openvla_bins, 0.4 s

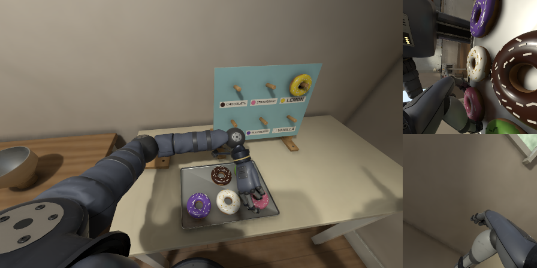R 563 -41 136, 39 -61 69, 92 28 -27, 96, tips 15 -12 123, 21 106 124, 4 106 125, -13 107 122, -28 104 102. L 192 222 513, 61 70 37, 30 -64 71, 74, tips 15 -2 124, 24 -91 125, 6 -91 125, -9 -41 65, -22 -39 58. Head 24 42. Camera 532, 0 -74 -67

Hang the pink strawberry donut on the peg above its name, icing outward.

128 128 128 128 128 128 255 128 128 128 128 128 128 128 128 128 128 128 128 128 128 128 129 114 117 131 127 127 151 128 126 128 128 131 128 128 131 128 128 128 127 128 127 126 128 128
